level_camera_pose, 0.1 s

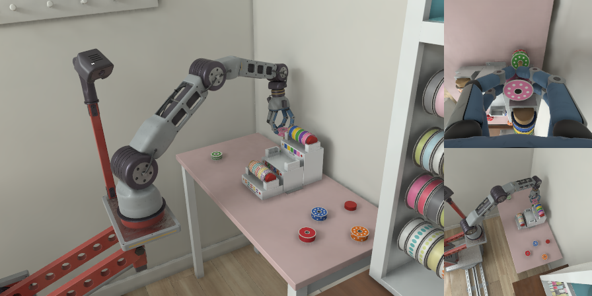R 222 684 1573, 6 99 -15, 90 1 44, 1, tips 18 -12 141, 18 5 140, -18 33 146, -18 -33 146. Base. Camera 856, -3 44 90, 100 6 0
R555671643506599485590501544001t500500500i500500500m500500500r500500500 B500500500

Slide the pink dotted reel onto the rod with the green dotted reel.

R557672644507599486590500544001t500501500i500500499m500473492r500528492
